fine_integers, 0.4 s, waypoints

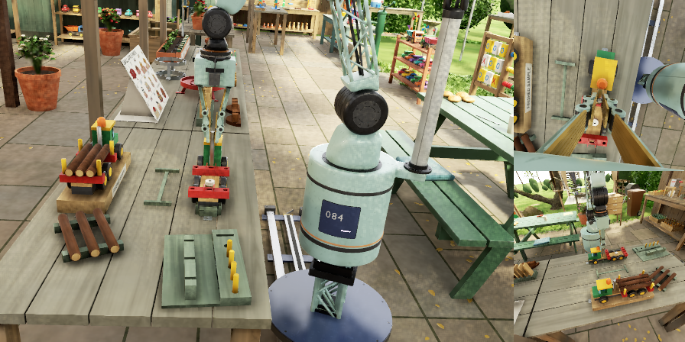R 212 -421 173, 0 0 -100, -37 93 0, 12. Base. Camera 1509 122 667, -88 -26 -40, -32 95 7
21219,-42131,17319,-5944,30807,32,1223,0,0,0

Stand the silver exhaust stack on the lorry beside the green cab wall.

21201,-42175,16968,-5925,30831,-57,0,4,2,-3
